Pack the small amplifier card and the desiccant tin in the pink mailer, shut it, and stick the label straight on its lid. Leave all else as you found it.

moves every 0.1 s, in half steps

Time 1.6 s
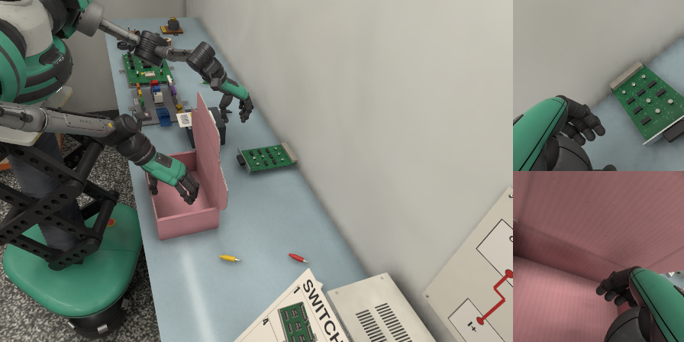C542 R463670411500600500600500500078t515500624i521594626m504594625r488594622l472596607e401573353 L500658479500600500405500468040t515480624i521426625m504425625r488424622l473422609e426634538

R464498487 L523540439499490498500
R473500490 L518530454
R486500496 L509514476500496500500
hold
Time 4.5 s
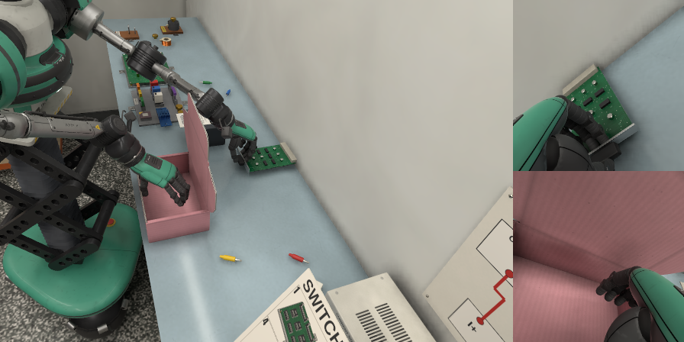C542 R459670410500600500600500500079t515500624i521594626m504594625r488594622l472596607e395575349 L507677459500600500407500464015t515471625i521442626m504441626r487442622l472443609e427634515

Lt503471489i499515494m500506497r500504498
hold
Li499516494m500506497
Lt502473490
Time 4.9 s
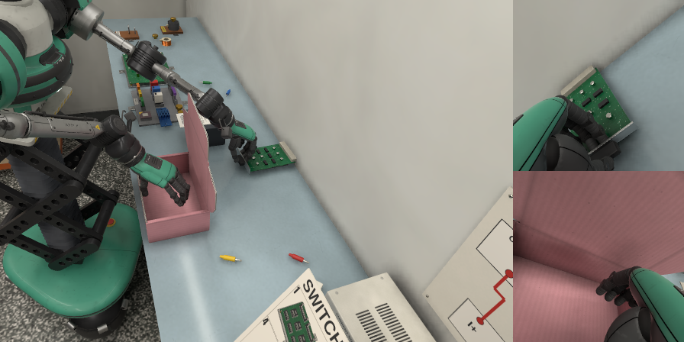C542 R459670410500600500600500500079t515500624i521594626m504594625r488594622l472596607e395575349 L507677459500600500407500464013t516469624i521442626m504441625r487442622l472445609e427634515

hold
hold
R511480502 L495468504
R522456501 L490434508e512482521
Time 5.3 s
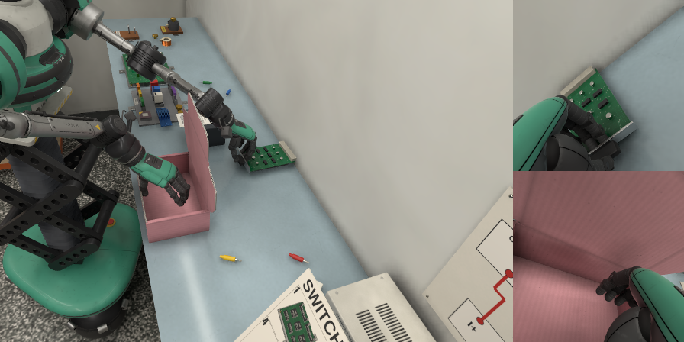C542 R460669410500600500600500500079t515500624i521594626m504594625r488594622l472595607e395574349 L507675459500600500407500464013t516469624i521441626m504441625r487442622l472445609e428634516

R521432493 L484400514500504500500
R509424478500498500500e448470490 L474384517500510500500
R499430454500492500500e422488476 L466372505499524498500
R494446432500488500500e410504472 L458372489499538498500t500475490i499519492
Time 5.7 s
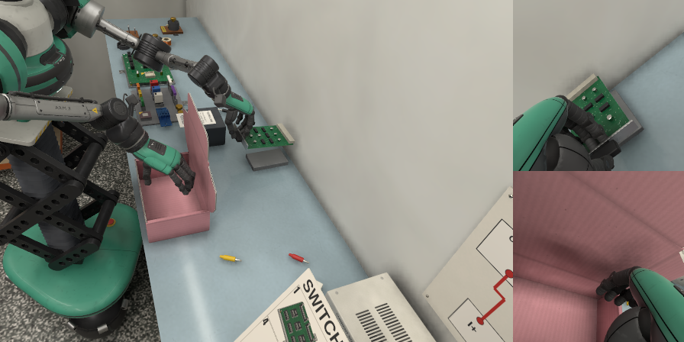C542 R462655405500600500600500502079t515500624i521594626m504594625r488594622l472595607e386569347 L503654462500600499404500471012t516468624i521440627m503441625r487442622l472445609e431629523

R493460418500484500500e411498480 L456372477499548498500e525440536
R493468412499482503500 L455374473500550500500e530410545
R494468409499480503500 L457374473502550499500e529390547
R492466408498482501500 L455376473499550498500e519404530
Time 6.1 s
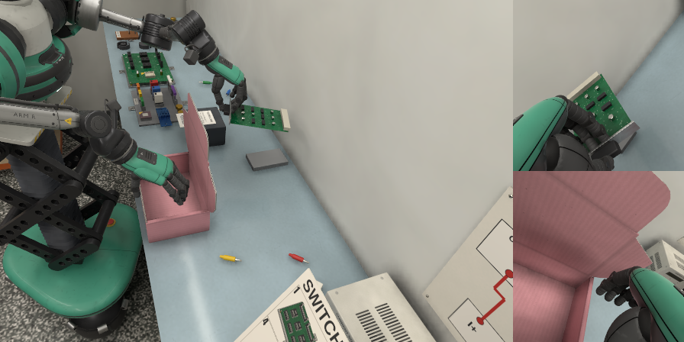C542 R461648388500600501599500514079t515500624i521594626m504594625r488594622l472595607e370564346 L494629457501600500400501503012t516468624i523441626m503441625r487442622l472445609e436613531

R491466406498482501500e442492505 L453380474499550498500e511430513
R493468412500484500500e448522490 L452382472497552499500e506436506
R494484445500488500500 L447398469500552500500e504440505
R499492477 L441412470499552498500e501450502
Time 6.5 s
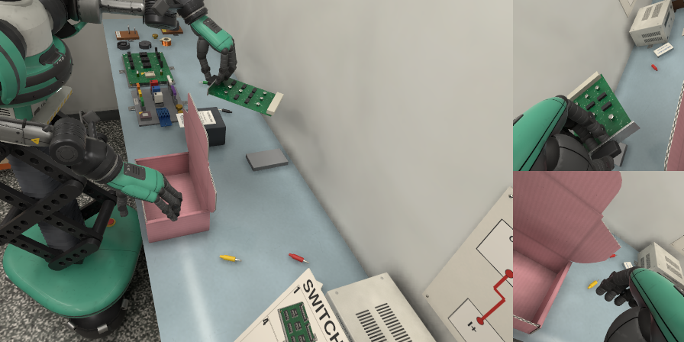C542 R460642371501600501597499524079t515500624i521594626m504594625r488594622l472595607e360565346 L484606451501600499407502538012t516468624i523441626m504441625r487442622l472445609e437599533

L431432471497554499500e500474500
L422446470497556499500t499474490i497518493m501506498r502505498e499476503
L411464467499560498500e499480504
L405476463499560498500e500492500
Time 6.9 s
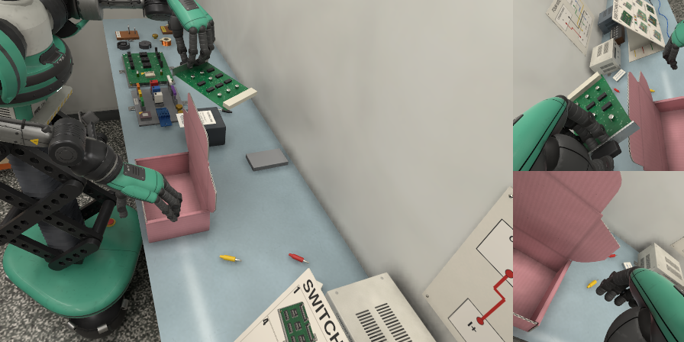C542 R460642371500600500597500525079t515500624i521594626m504594625r488594622l472595607e360565346 L469595445502600498429503571012t516468624i523441626m504441625r488441622l472445609e437593533

L412500465498556501500e501514497
L426518468498548501500
L443542475498538501500
L459562480498528501500
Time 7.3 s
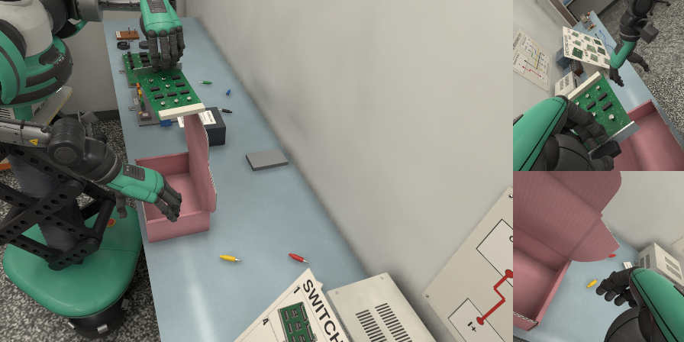C542 R460642371500600500597500525079t515500624i521594626m504594625r488594622l472595607e360565346 L453598438502600497457503590012t516468624i523441627m504441626r488441622l472445609e437597532

L480586484498516501500
R498500501 L495604487498508501500e491574510
L505620490
L508628491
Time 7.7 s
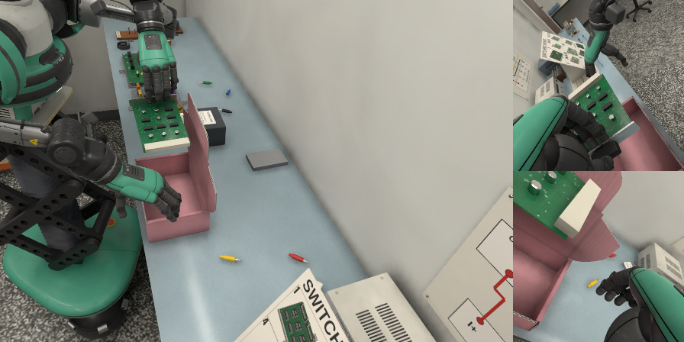C542 R460642371500600500597500525079t515500624i521594626m504594625r488594622l472595607e360565346 L451618435501600497465503594012t516468624i523441627m504441626r488441622l472445609e436611534

L509630490
L509630490
L509630490
L508622493
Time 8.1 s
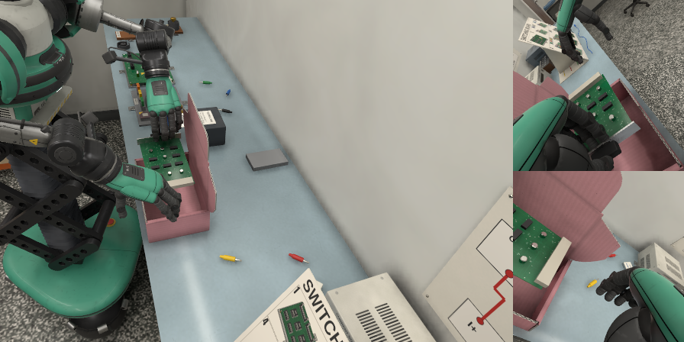C542 R460642371500600500597500525079t515500624i521594626m504594625r488594622l472595607e360565346 L453645433501600497465503594012t516468624i523441627m504441626r488441622l472445609e431624537

L504578494499500498500
hold
L500500500
hold
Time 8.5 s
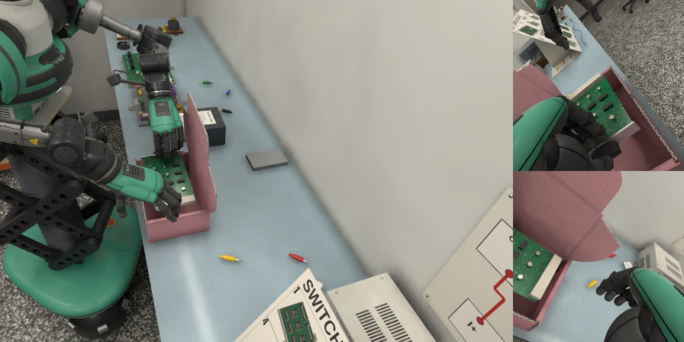C542 R460642371500600500597500525079t515500624i521594626m504594625r488594622l472595607e360565346 L453655432501600497465503594013t516468624i523441627m504441626r488441622l472445609e429629537

L500498500
L504512499
L508538499500502500500
L510562499505504502500
